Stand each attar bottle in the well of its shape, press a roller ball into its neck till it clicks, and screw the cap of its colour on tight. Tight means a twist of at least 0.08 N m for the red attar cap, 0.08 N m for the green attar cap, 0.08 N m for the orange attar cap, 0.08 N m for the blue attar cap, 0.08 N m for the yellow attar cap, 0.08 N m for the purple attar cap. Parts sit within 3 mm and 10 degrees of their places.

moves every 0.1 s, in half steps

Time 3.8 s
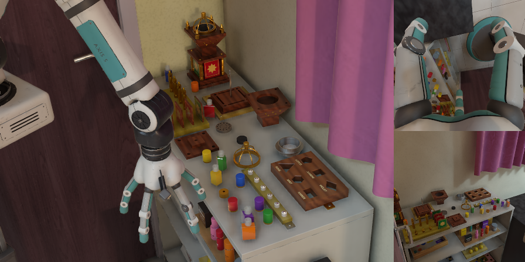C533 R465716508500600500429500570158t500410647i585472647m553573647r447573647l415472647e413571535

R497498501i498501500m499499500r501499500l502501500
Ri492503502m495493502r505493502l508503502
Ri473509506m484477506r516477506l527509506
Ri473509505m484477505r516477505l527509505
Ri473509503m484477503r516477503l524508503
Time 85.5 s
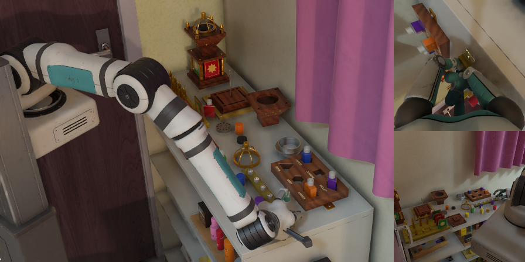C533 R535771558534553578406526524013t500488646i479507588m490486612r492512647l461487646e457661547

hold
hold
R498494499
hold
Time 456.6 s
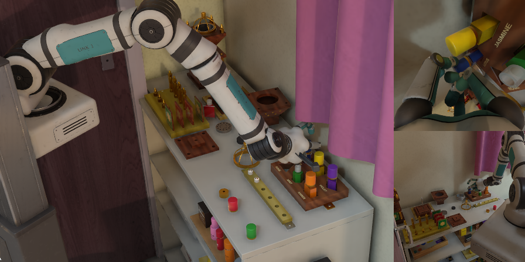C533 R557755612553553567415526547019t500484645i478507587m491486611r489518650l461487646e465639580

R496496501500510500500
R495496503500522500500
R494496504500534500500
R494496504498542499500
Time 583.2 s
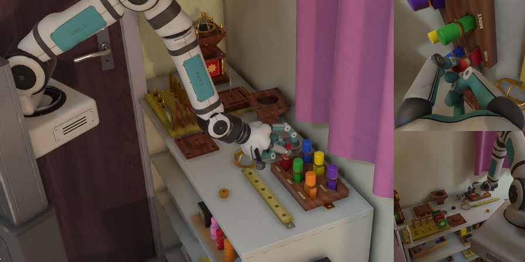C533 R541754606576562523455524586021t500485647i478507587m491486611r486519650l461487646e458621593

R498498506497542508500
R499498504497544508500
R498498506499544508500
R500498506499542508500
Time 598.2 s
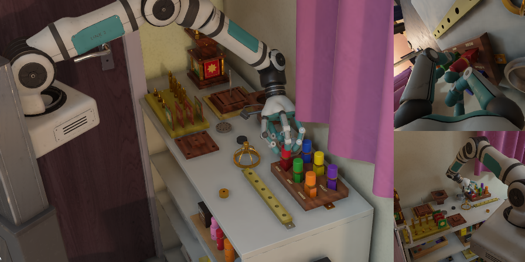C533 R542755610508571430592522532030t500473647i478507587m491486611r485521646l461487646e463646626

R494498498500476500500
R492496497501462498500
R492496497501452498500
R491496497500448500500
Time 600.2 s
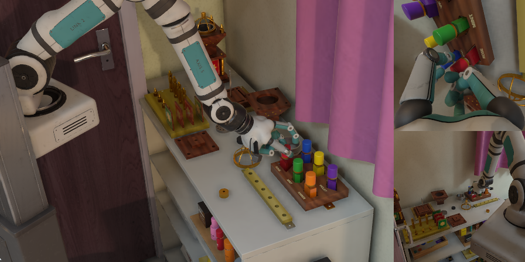C533 R541755607568571517456522587030t500473647i478507587m491486611r485521646l461487646e455617597

R500498494500456500500
R500498494500458500500
R501498496500456500500
R501498496501454498500
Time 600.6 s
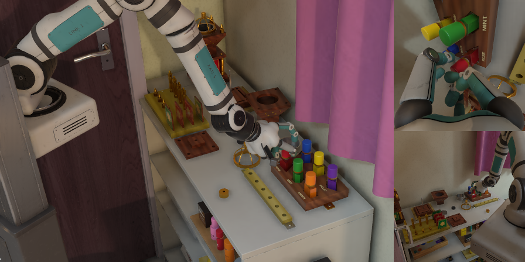C533 R542754606560571538431522569030t500473647i478507587m491486611r485521646l461487646e457619589

R502498494501450498500
R502498494503448499500
R504498495503446499500
R503498497503446499500
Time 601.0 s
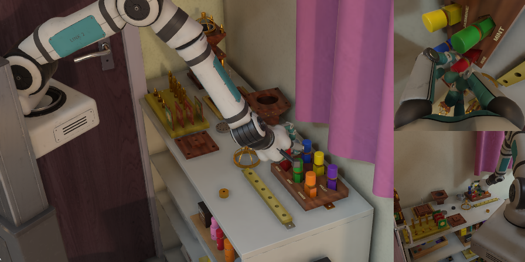C533 R543754606542570558410522538030t500473647i478507587m491486611r485521646l461487646e459626581

R501498498500456500500
R499498497500468500500
R498498499500482500500
hold
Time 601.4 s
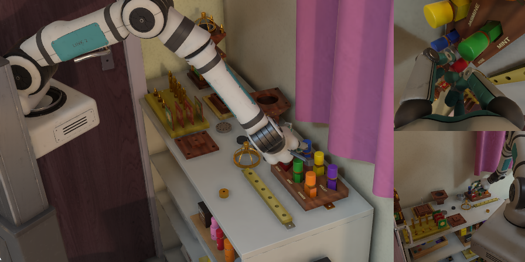C533 R542755606529570566404522519030t500473647i478507587m491486611r485521646l461487646e462631578

hold
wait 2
Rt500508500r505493500
Rt500510500
Rt500509500r505493500
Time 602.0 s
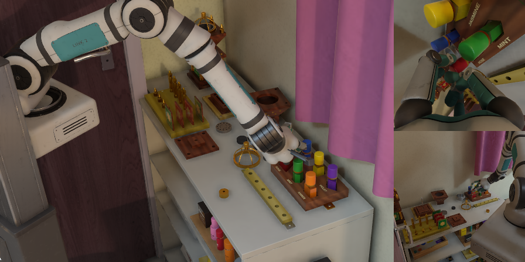C533 R543755606529570566404522519023t500479647i478507587m491486611r487517647l461487646e462632578

Rt500505500r504495500
R498498499t500507498r506492498
Rt500510496r507488496
Rt500512494r509486493
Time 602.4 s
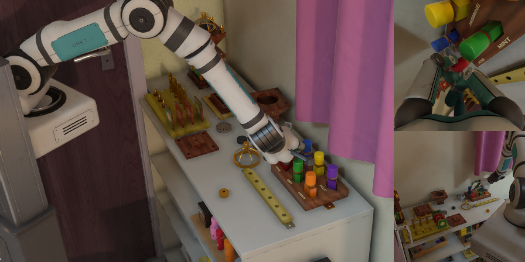C533 R543754606529570566404522519021t500482648i478507587m491486611r489517649l461487646e462632578

Rt500513493r510483490
Rt500514491r509483490
Rt500515490
hold
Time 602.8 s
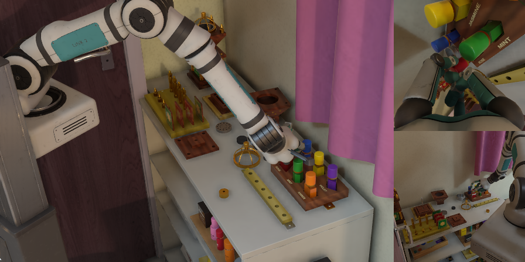C533 R543754606529570566404522519020t500484646i478507587m491486611r489517649l461487646e462632578

hold
R496498501500508500500
R494498500501520498500
R493498502499530497500
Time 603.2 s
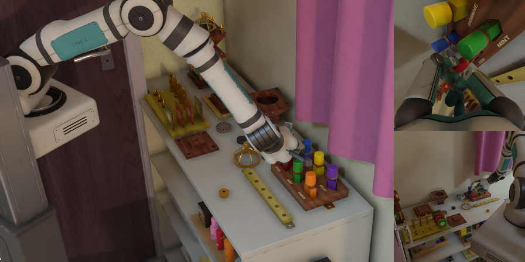C533 R542754606533569564406522526020t500485645i478507587m491486611r488518650l461487646e461630578

R492498504498538499500
R492498504497544501500
R492498504497544501500
R492498506498542499500
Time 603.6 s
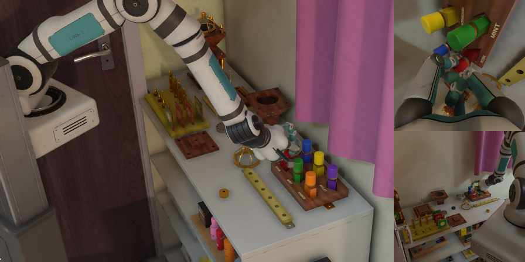C533 R542754606550570550418522553020t500485645i478507587m491486611r488518650l461487646e458623583

R492498504498544499500
R492498504498544499500
R494498506498544499500
R494498504500544500500
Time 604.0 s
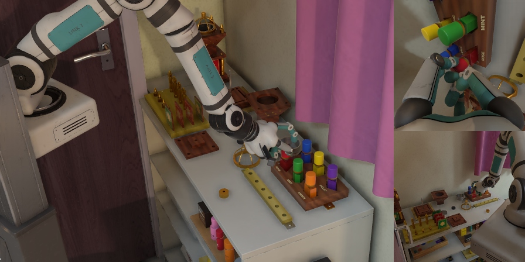C533 R541754607564571531439522576020t500485645i478507587m491486611r488518650l461487646e456619590

R496498505500542500500
R496500505498542499500
R496500505498542499500
R497498503500542500500
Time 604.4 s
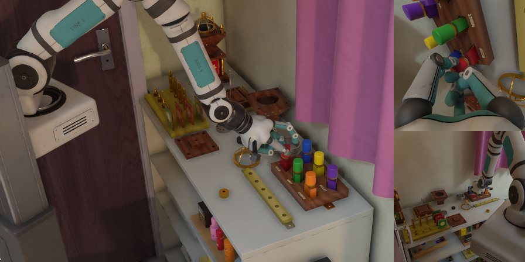C533 R541754607570571510465522591020t500485645i478507587m491486611r488518650l461487646e455617599

R499498504500542500500
R498498506500544500500
R498498506498544499500
R499500504498544499500
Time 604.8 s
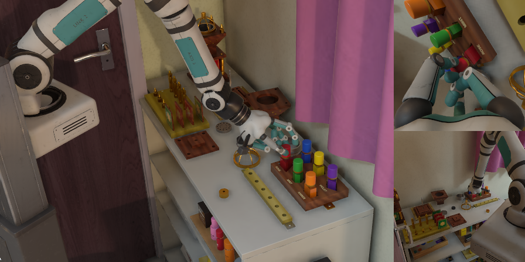C533 R541754608570571488494522597020t500485645i478507587m491486611r488518650l461487646e455618608

R499500504500544500500
R499498504500544500500
R499498504500544500500
R501500504500546500500
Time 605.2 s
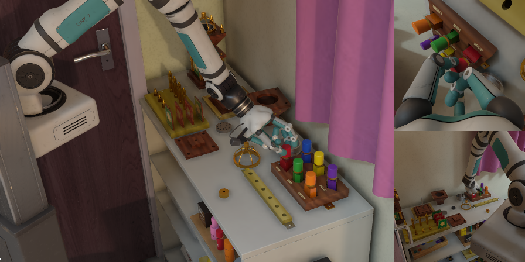C533 R541754609563571469522522595020t500485645i478507587m491486611r488518650l461487646e455621616

R501500503500546500500
R501498503498544499500
R501500503498544499500
R501500504500544500500
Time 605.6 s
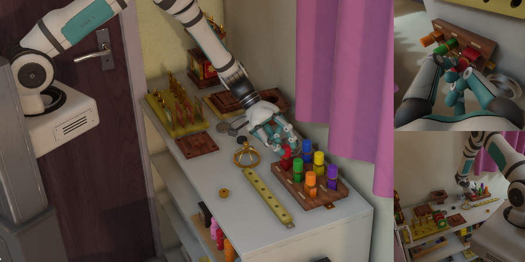C533 R541755609548570448555522581020t500485645i478507587m491486611r488518650l461487646e456627622

R501498504500544500500
R503498503500544500500
R504500501500544500500
R504500501500544500500
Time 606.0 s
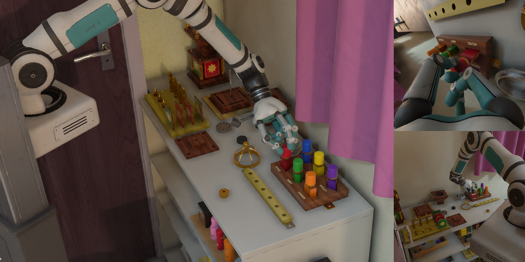C533 R541755610529570435578522558020t500485645i478507587m491486611r488518650l461487646e459635625

R504500501500544500500
R504498501500538500500
R502498501502528501500
R501500498500516500500
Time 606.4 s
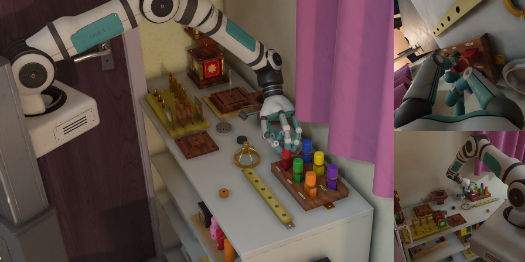C533 R542755610510571430591522535020t500485645i478507587m491486611r488518650l461487646e463645626

R499500497500506500500
hold
hold
Rt500489500r498503500
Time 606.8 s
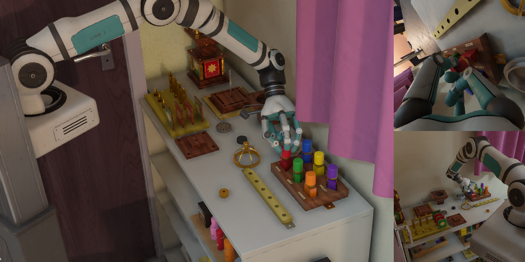C533 R542755610508571430592522532020t500485645i478507587m491486611r488518650l461487646e463646626

Rt500485499r497504500
Rt500487497r496506501
Rt500493500r498504501
Rt500501502r500501499
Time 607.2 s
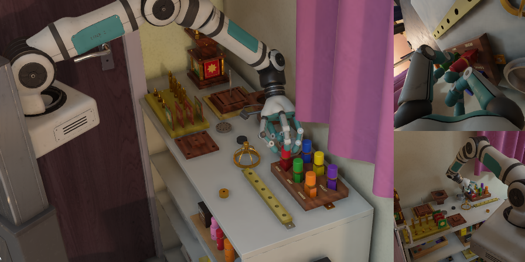C533 R542755610508571430592522532033t500471643i478507587m491486611r484522650l461487646e463646626

Rt500503503r500499498
Rr500499497
hold
hold
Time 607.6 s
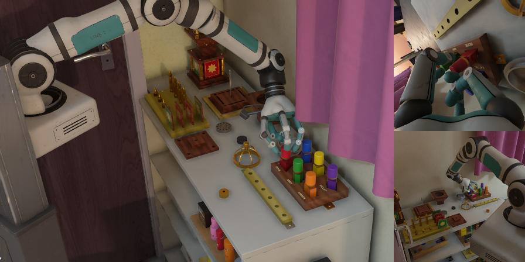C533 R542755610508571430592522532030t500473646i478507587m491486611r485521647l461487646e463646626

R496496499500490500500
R496496499500476500500
R494496498500462500500
R491496495500452500500
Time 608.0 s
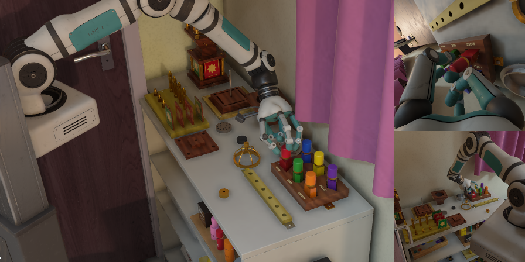C533 R542755610522571433583523551030t500474646i478507587m491486611r485521647l461487646e461640626

R491496495500448500500
R491496495501448498500
R494496494501446498500
R494496494500446500500
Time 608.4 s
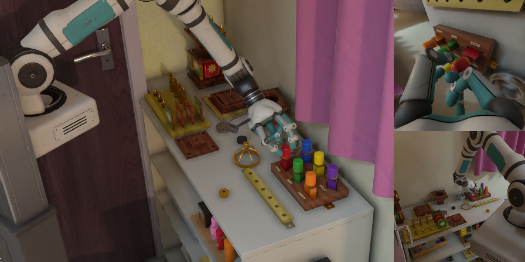C533 R541754609547570447557522579030t500474646i478507587m491486611r485521647l461487646e457628623

R494498492500448500500
R494498492500448500500
R494498492500448500500
R496498492500452500500
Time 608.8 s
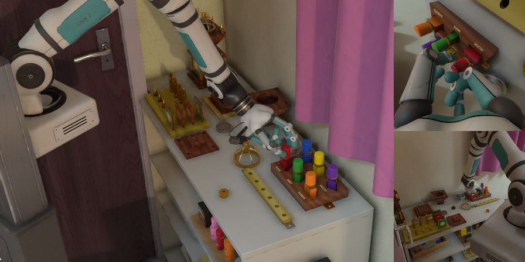C533 R541754608563570468523523595030t500474646i478507587m491486611r485521647l461487646e455621616

R498498493500454500500
R498498493500456500500
R498498493503456499500
R500498494503456499500
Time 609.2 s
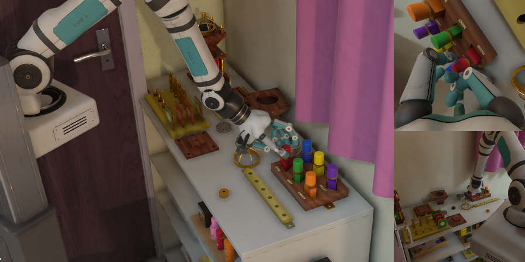C533 R541754607570571491491522597030t500474646i478507587m491486611r485521647l461487646e455618608

R500498494500458500500
R499498496500458500500
R499496496500458500500
R500496494500458500500
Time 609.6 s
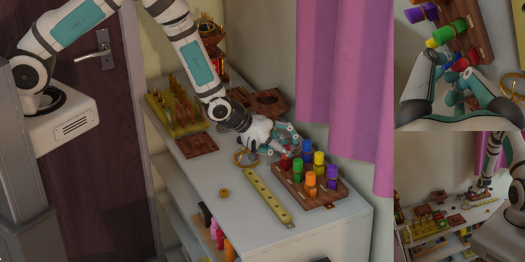C533 R541754607569571512462522590030t500474646i478507587m491486611r485521647l461487646e455617599

R502496494501458498500
R501498496501456498500
R501498496500456500500
R502498494500456500500
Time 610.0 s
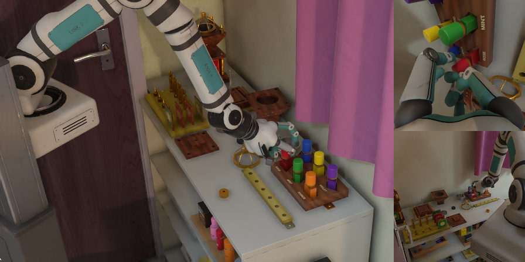C533 R542754606563571533436522574030t500474646i478507587m491486611r485522647l461487646e456619590

R501498496500454500500
R501498496503450499500
R502500494503448499500
R502500494503446499500
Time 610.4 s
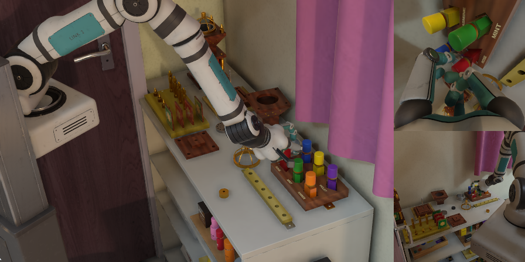C533 R542754606547570554414522546030t500474646i478507587m491486611r485522647l461487646e458624582

R503498497501446498500
R501498496500456500500
R499498497500470500500
R498498499500484500500
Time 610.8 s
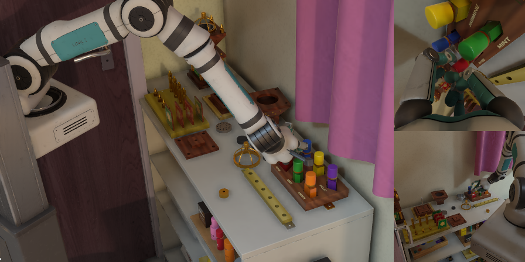C533 R543754605530569565405522520030t500474646i478507587m491486611r485522647l461487646e461631578

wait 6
R497496501
hold
hold
hold
Rt500510500r506492500
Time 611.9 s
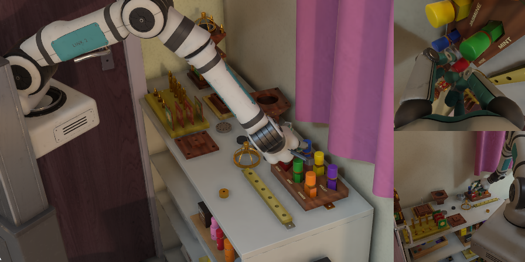C533 R543754606529569566404522519030t500474646i478507587m491486611r485522647l461487646e462631578

hold
hold
Rt500505499r504494498
Rt500507498r506490496
Rt500510497r508487494
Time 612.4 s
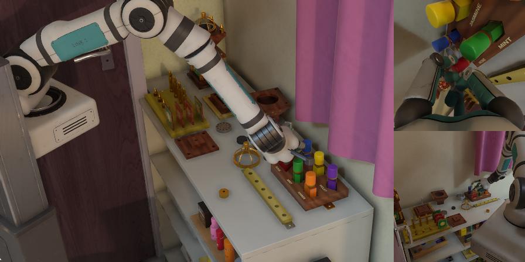C533 R543754606529569566404522519021t500481648i478507587m491486611r488517648l461487646e462631578

Rt500513495r509485492
Rt500515493r509483490
Rt500515491
hold
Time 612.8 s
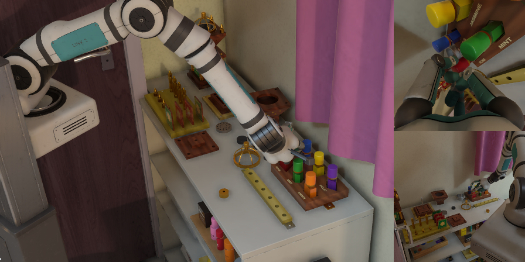C533 R543754606529569566404522519020t500484647i478507587m491486611r489518649l461487646e462631578

hold
R496500501500508500500
R494500500500518500500
R493498502500530500500
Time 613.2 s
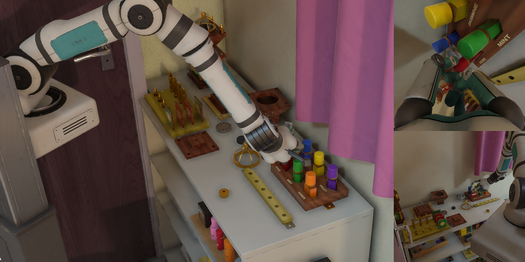C533 R543754606535569563406522528020t500484647i478507587m491486611r489518649l461487646e461630578

R491500503498540499500
R491500503498544499500
R491500503497544501500
R490500505497544501500
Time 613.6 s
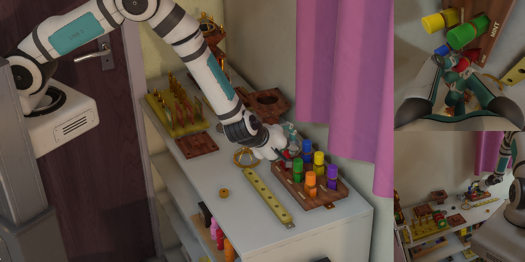C533 R542754606553570548420522556020t500484647i478507587m491486611r489518649l461487646e458623583

R490500505497544501500
R492500506499544502500
R492502506500544500500
R492502506498544499500
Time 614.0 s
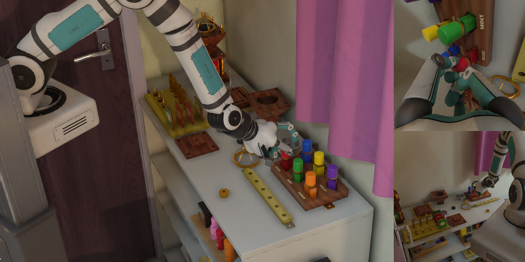C533 R541754606565570529442522578020t500484647i478507587m491486611r489518649l461487646e456619590

R494502506498542499500
R494502506500542500500
R494502504499542502500
R496502507499542502500
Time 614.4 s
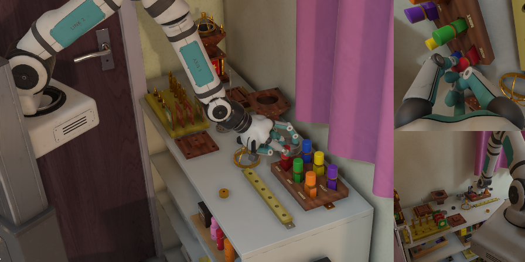C533 R541754607570571507468522592020t500484647i478507587m491486611r489517649l461487646e455617599

R496502507500542500500
R496502507498542499500
R498502506498542499500
R498502506499544502500
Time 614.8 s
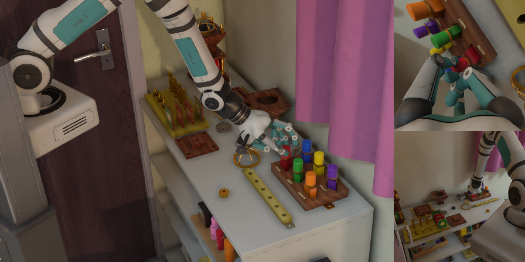C533 R541754608570570485498522598020t500484647i478507587m491486611r489517649l461487646e455618608

R498502506499544502500
R499500508500544500500
R500502506500544500500
R500502506498544499500
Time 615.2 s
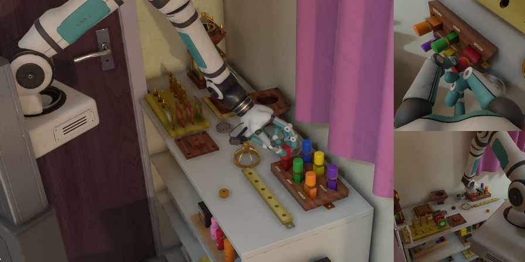C533 R541754608561571464530522593020t500484647i478507587m491486611r489517649l461487646e455621616

R501502504497544501500
R501500504499546502500
R501502504500546500500
R501502504500544500500
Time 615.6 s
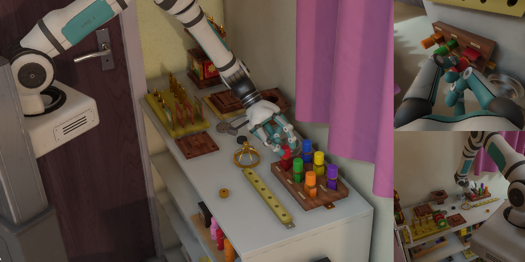C533 R541755609546570446558522578020t500484647i478507587m491486611r488517649l461487646e456626622

R503502505500544500500
R503502503500544500500
R503502503500544500500
R503500503500544500500
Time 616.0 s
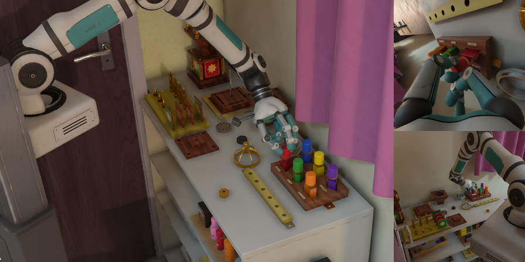C533 R541755610527570434580522556020t500484647i478507587m491486611r488517649l461487646e459635625

R504500501500544500500
R502502501499540502500
R502502501499530502500
R500502500500518500500
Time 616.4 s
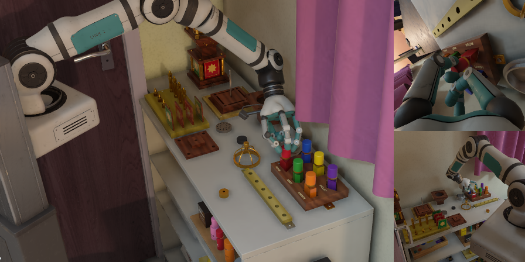C533 R542755610509570430591522534020t500484647i478507587m491486611r488517649l461487646e463645626

hold
hold
Rt500487500r498502500
Rt500487497r497504500
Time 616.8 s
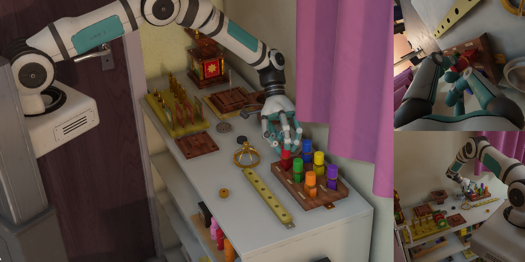C533 R542755610508571430592522532024t500478646i478507587m491486611r487517648l461487646e463646626

Rt500487497r497506500
Rt500492499r498504501
Rt500499502r500500501
Rt500503502r500499499
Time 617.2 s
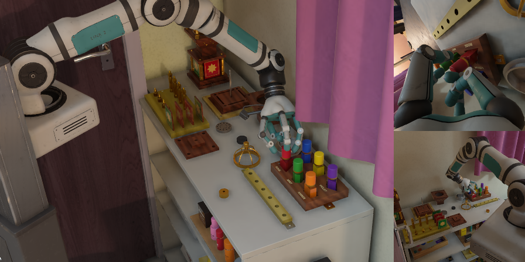C533 R542755610508571430592522532033t500469646i478507587m491486611r485521649l461487646e463646626

Rt500505501
Rt500503501r499500498
hold
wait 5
R499498497
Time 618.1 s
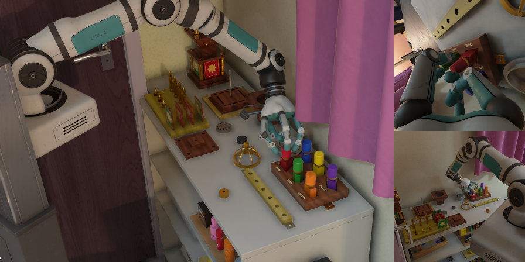C533 R542755610508571430592522532030t500473647i478507587m491486611r485521647l461487646e463646626

hold
hold
hold
R496498499500490500500
R494498498500476500500
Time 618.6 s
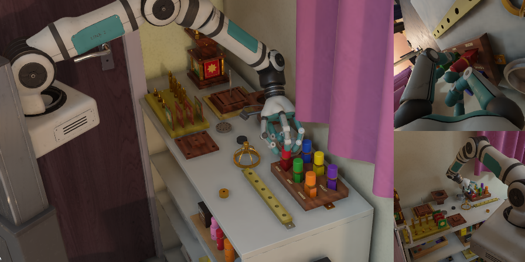C533 R542755610508571430592522533030t500473647i478507587m491486611r485521647l461487646e463645626

R492496497500462500500
R493494496500452500500
R491494495503448499500
R491496495503448499500
